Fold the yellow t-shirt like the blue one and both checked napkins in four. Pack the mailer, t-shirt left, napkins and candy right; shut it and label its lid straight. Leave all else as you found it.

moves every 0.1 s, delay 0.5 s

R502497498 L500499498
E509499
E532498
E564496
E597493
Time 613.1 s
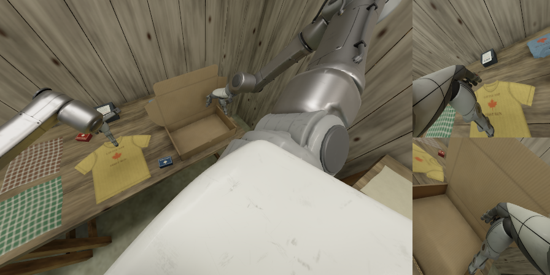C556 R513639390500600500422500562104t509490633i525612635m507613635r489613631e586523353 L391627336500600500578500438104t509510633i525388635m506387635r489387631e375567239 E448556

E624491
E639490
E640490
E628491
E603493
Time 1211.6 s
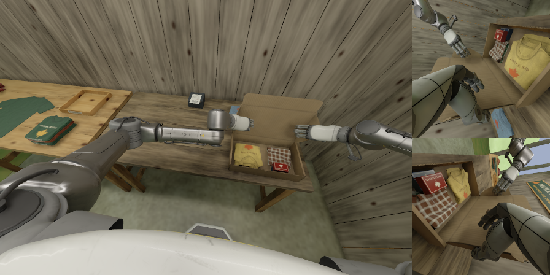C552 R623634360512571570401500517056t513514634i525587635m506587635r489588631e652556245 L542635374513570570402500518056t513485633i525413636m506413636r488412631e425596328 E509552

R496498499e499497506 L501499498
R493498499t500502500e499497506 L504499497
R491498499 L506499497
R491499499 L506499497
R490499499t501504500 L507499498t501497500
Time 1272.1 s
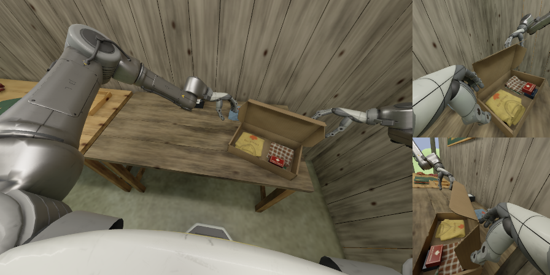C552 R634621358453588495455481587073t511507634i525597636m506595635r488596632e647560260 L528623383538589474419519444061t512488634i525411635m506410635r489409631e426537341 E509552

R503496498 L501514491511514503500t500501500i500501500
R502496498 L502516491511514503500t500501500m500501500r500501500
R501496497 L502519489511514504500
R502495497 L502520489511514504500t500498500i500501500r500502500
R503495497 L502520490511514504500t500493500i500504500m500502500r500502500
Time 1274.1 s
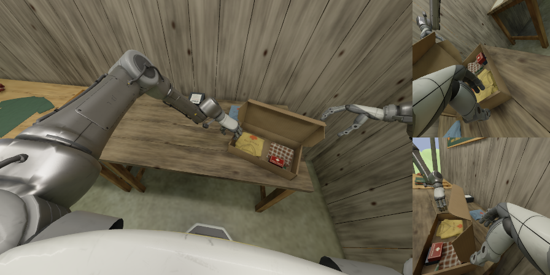C552 R642615355453588496455481587078t511504634i525598636m506598635r488599632e648557259 L532655374512597519408503539048t513481634i525418635m506417635r489416631e447550343 E509552

R499495498 L501508499501502500500t500494500i500503500m500502500
R499495498 L501508499501503500500t500499500i500502500m500501500
R500495497 L501507499501503500500
R500496497 L501506500501502500500r500501500
R499496497 L501506499501502500500e512505497
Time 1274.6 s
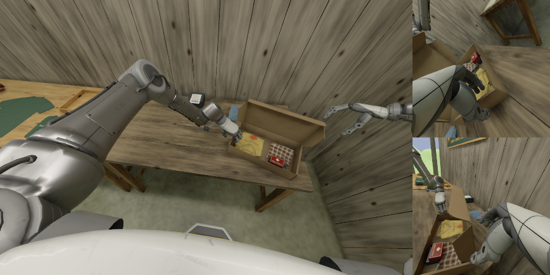C552 R642612354453588496455481587078t511504634i525598636m506598635r488599632e648555258 L534662374512597521411501545047t513481634i525417636m506418635r489417631e450556342 E509552

R499496498 L500504499e510505498
hold
hold
Li500501500
L499499499t500497500i500503500m500503500r500503500
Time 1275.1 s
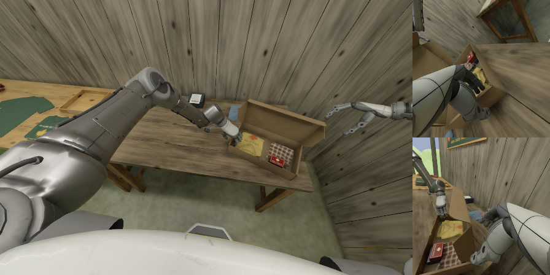C552 R643611354453588495455481587078t511504634i525598636m506598635r488599632e648554257 L535667374513597522413501549044t514479634i525419636m506419635r489418631e453561341 E509552

Lt500496500m500501500
Lt500499500m500501500r500501500
Lt500499500i500502500r500502500
Lt500495499i500504499m500502500r500504500
Lt500499500i500502500m500501500r500501500
Lt500498500i500502500m500504500r500502500
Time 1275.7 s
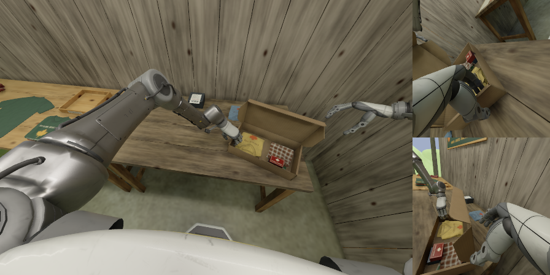C552 R643610353453588495455481587078t511504634i525598636m506598635r488599632e649554257 L536668374513597522413500550043t514479634i525420636m506420635r489419631e455561341 E509552

Lt500497500i500502500m500501500
Lt501491499i500505499m500502500
Lt500501500i501500500m501500500
Lt500498500i500502500m500502500r500503500
Lt500502501i500500501r500502500
Lt500499500m500504500r500502500
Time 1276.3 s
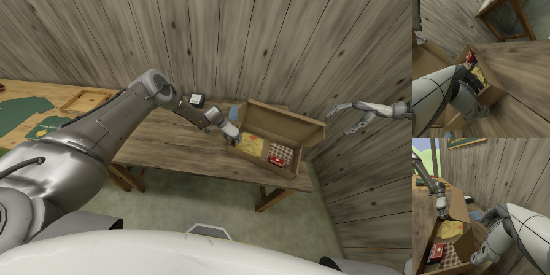C552 R643610353453588495455481587078t511504634i525598636m506598635r488599632e649554257 L536668374513597522413500550035t514475634i525425635m506422635r489423631e455561341 E509552

Lt500496500i500502500m500501500r500504500
Lt500499500m500501500r500501500
Lt500498500i500503499m500503500r500502500
Lt500499500m500501500
Lt500493498i499505499m500502499
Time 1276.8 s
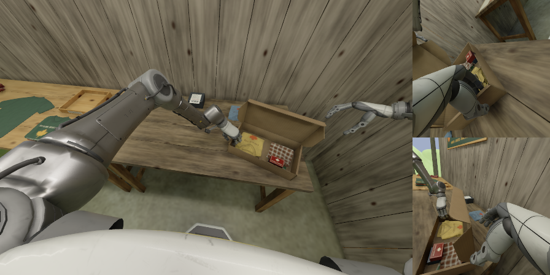C552 R643610353453588495455481587078t511504634i525598636m506598635r488599632e649554257 L536668374513597522413500550028t515471634i525428635m506425635r489427631e455561341 E509552

Lt500499500i500500501m500502500
Lt500499500i500499500m500501500
Lt500495499i500503499m500502500r500501500
Lt501488497i499507498m500504499r500503500
Lt500492498i499505499m500503499r500505500
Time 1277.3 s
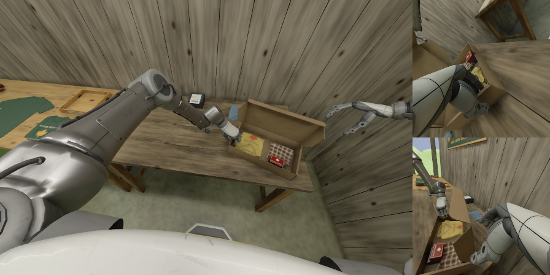C552 R643610353453588495455481587078t511504634i525598636m506598635r488599632e649554257 L536668374513597522413500550022t515468634i525431635m506429635r489430631e455561341 E509552

Lt500494498i499504499
Lt499496499i500504499
Lt500494499i500505499m500502500r500502499
Lt500494499
Lt500494498i499506498m500502500
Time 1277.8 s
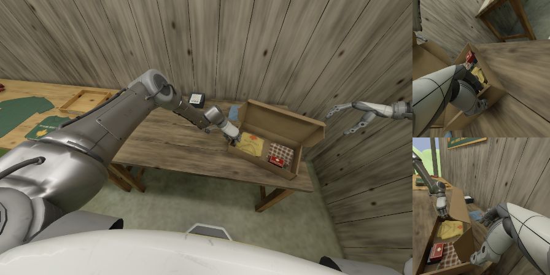C552 R643610353453588495455481587078t511504634i525598636m506598635r488599632e648554257 L536668374513597522413500550009t517458632i524435634m506433634r489432631e455561341 E509552

Lt500493498i499507498m500503500
Lt500493497
Lt500493497
Lt500492497
Lt500492498
Lt500492498r500501500
Lt500492497
Lt500492497i499507498m500503499
Lt500492497
L498499497t500492497
L498499494500498500500t500492497
L498499491500497500500t500491497
L497499490500497500500t500491497
L497499488500497500500t500491497i500506498
L497499487500496500500t500491497
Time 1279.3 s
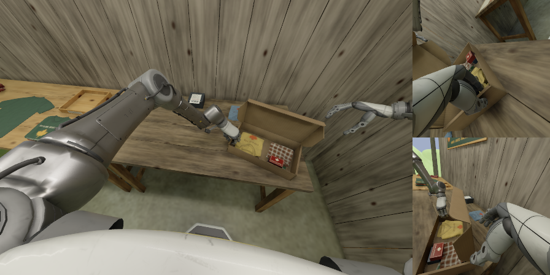C552 R643610353453588495455481587078t511504634i525598636m506598635r488599632e648554257 L536668374513597522413500550006t517458632i524436635m507435635r489435631e455561341 E509552

L497499486500496500500t500490497
L497499485500496500500t500490497
L497499485500495500500t500490497
L497499485500495500500t500490497m500503499
L497499484500495500500t500490497i499507498
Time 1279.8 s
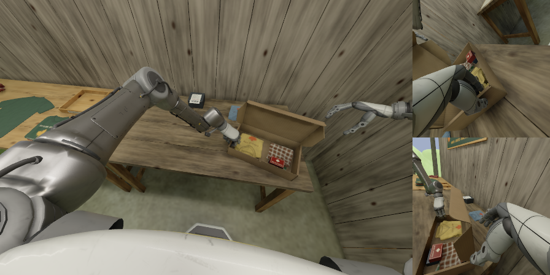C552 R643610353453588495455481587078t511504634i525598636m506598635r488599632e649554257 L535668370512597523411500545006t517458633i524437635m507436635r489435631e451560341 E509552

L497499484500495500500t500490496
L497499484500495500500t500490496
L497499483500495500500t500489496
L496500484500495500500t500489497
L497499485500495499500t500489497
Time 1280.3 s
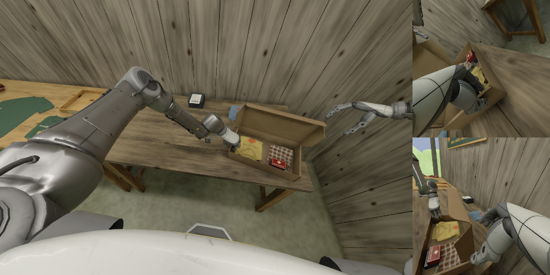C552 R643610353453588495455481587078t511504634i525598636m506598635r488599632e649554257 L534668362509597524407500537006t517458633i525437635m507436635r489435631e445560342 E509552

L496500486500495500500t500489496
L497500487500496500500t500489496m500504499
L497499487500496500500t500489496
L497499488500496500500t500489496
L498499490501497500500t500489496m499504498
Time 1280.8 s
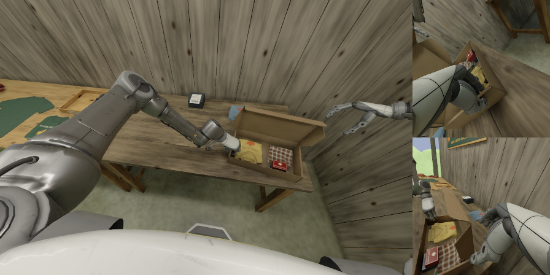C552 R643610353453588495455481587078t511504634i525598636m506598635r488599632e649554257 L533668354507597525404499528006t517458633i525437635m507436635r489435631e439563341 E509552

L498499491500498500500t500489496
L498499493500498500500t501489496
Lt501489496
Lt501489496
Lt501489496
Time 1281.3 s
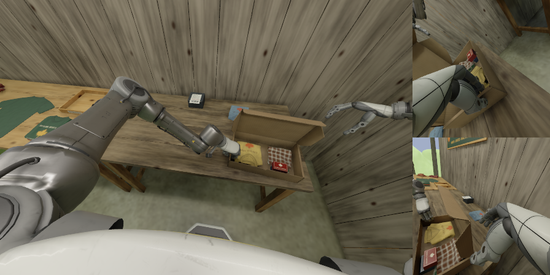C552 R643610353453588495455481587078t511504634i525598636m506598635r488599632e649554257 L531668348504597526402499520005t517458633i525437635m507436635r489434631e434567340 E509552

Lt501489496
Lt500492497i499505498m500503499r500501500
Lt500497499i500502499m500501499r500501500
Lt500501500i500499500m500499500r500499500
hold
Lt500501500i500499500m500499500r500499500
Li500499500m500499500r500498500
Lt500503500i500497500m500497500r500497500
Lt499508500i500494500m500494500r500494500
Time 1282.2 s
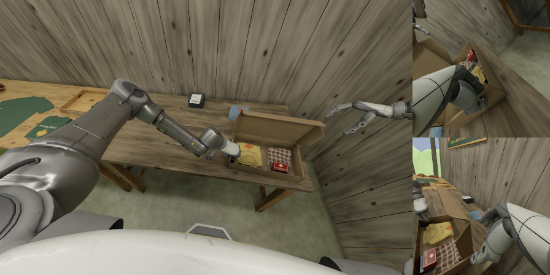C552 R643610354453588495455481587078t511504634i525598636m506598635r488599632e649554257 L531668346504597526402499518007t517459633i525436635m506435635r489434632e433569340 E509552

Lt498510500i500493500m500493500r500494500
Lm500496500
Lt499505500
Li500499500
Lt499503501i500498500m500498500r500499500
Lt499506500i500494500m500495500r500495500
Lt499507500i500493500m500493500r500493500
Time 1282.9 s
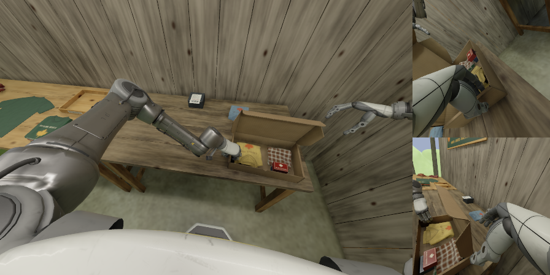C552 R643610354453588495455481587078t511504634i525598636m506598635r488599632e649554257 L531668346504597526402499518024t515469633i525428635m506427635r489427632e433569340 E509552

hold
hold
hold
hold
hold
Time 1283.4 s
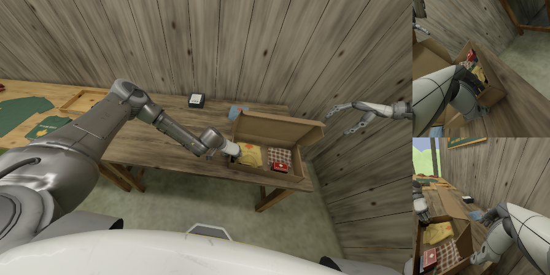C552 R643610354453588495455481587078t511504634i525598636m506598635r488599632e649554257 L531668346504597526402499518036t514475634i525423635m506423635r489423632e433569340 E509552

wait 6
R497499499 L499496499
R497499500 L499493499
R497500500 L499491499
R497500501 L499490499
R496500501 L499489499
R496499501 L499488499
R496500501 L499487499
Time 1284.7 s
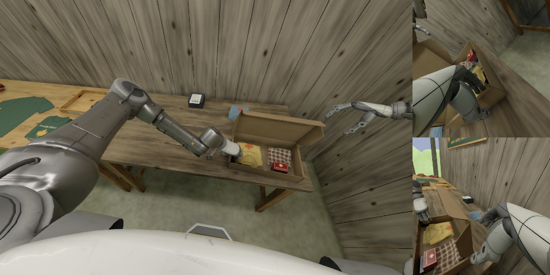C552 R643610354453588495455481587078t511504634i525598636m506598635r488599632e649554257 L531667346504597526402499518043t514479634i525420635m506419635r489419632e433569340 E509552

R496500501 L498487499t500502500i500498500m500498500r500498500
R496500501 L499486499
R495500501 L499486500
R495500501 L498485500499498499500t500503500i500497500m500498500r500498500
R496500501 L495484500498496498500i500498500
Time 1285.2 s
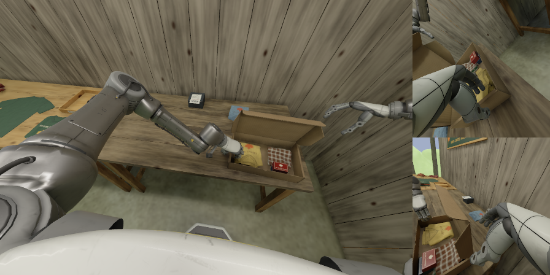C552 R642611355453588495455481587078t511504634i525598636m506598635r488599632e648555258 L531662346504597526402499518043t514479634i525420635m506419635r489419632e432564341 E509552

R495501501 L487484503497493498500t499504500i500496500m500496500r500496500
R495501501 L479484506496491498500t500502500i500499500m500498500r500498500
R495501501 L470484509495490497500t499504500i500496500m500496500r500496500
R495500501499499500500 L464483512495490497500t500501500i500499500m500499500r500499500
R495501501 L462483514495490497500t499504500i500496500m500496500r500496500
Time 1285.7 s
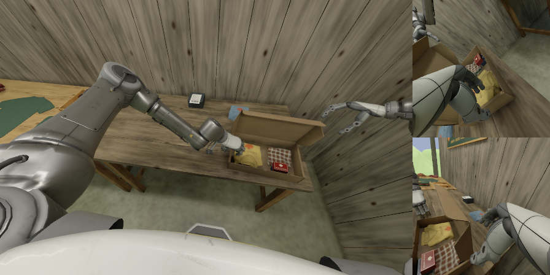C552 R641612356453588495455481587078t511504634i525598636m506598635r488599632e648555259 L531654346504597525401500516049t513482634i525416635m506417635r489416632e431558342 E509552

R495501502 L463483515494489497500t500501500i500499500m500499500r500499500
R495502501 L469483515494489497500t499504500i500496500m500496500r500496500
R495502501 L478483515494489497500t500501500i500499500m500499500r500499500
R495502500 L489482518492489496500t499504500i500496500m500496500r500496500
R495502500 L498481523490490494500t500501500i500499500m500499500r500499500
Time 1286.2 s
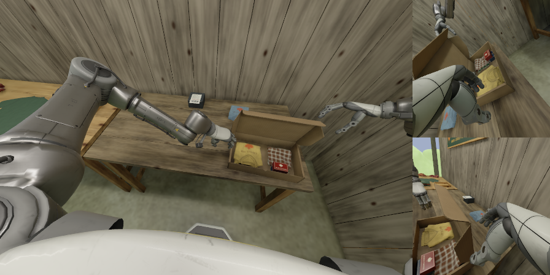C552 R639613357453588494455481587078t511504634i525598636m506598635r488599632e648556261 L517646351505598518400506498057t513486634i525413635m506412635r489412632e416553339 E509552

R495502501 L505481530488490492500t499504500i500496500m500496500r500496500
R495502501 L508480536487490492500t500501500i500499500m500499500r500499500
R495501500 L509480540487490492500t499504500i500496500m500496500r500496500
R495501499500500499500m500499500r500499500 L511481540488490491500t500501500i500499500m500499500r500499500
R495502499i500499500 L511483536488490491500t499504500i500496500m500496500r500496500e535486509
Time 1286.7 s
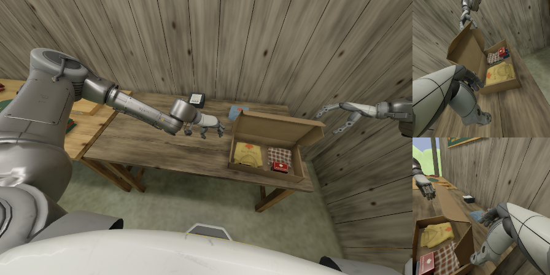C552 R637615358453588494455482587078t511504634i525598636m506598635r488599632e647557262 L506636360510599506403511477066t512490634i525408635m506408635r489407632e402546335 E509552

R494502499t500507500i499495500m500497500 L511486531488490492500t500501500i500499500m500499500r500499500
R494502499t500501500i500499500m500499500 L510491521489491493500t499504500i500496500m500496500r500496500
R495502499t500503500i500498500m500498500r500499500 L510495512490492493500t500501500i500499500m500499500r500499500
R495502499t500498499i500502500m500501500 L513498502494495496500t499504500i500496500m500496500r500496500
R494502499i500501500m501500500 L517499496t500501500i500499500m500499500r500499500
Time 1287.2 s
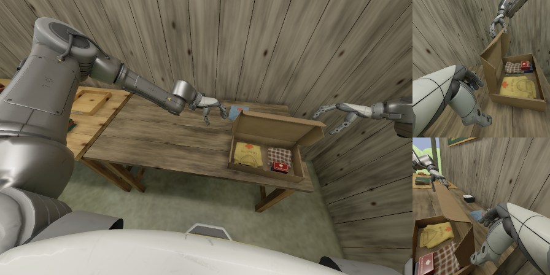C552 R635617359454588494454482587077t511504634i525598636m506598635r488598632e647558262 L512626380527595485412518456072t511493634i525405635m507405635r489404632e414533338 E509552

R495502499t500499500m501500500r500499500 L521499492t500502500i500498500m500498500r500499500
R496502499i500499500m500499500 L523499491t500499500i500501500m500501500r500501500
R495502499t500501500 L523499491
R495502499r500499500 L520499491i500502500m500502500
R495501499t500503500i500499500m500499500 L516499492t500496500i500502500r500501500
